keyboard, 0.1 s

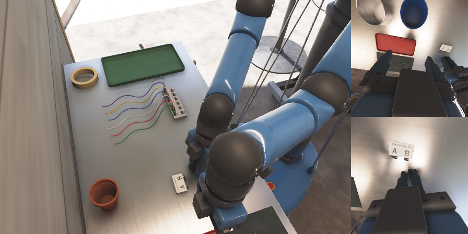R 57 712 416, -17 98 -12, -58 0 81, 18. L 72 568 208, -5 100 -5, -31 3 95, 92. Camera 729, 0 76 65, 100 0 0

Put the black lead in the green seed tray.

-
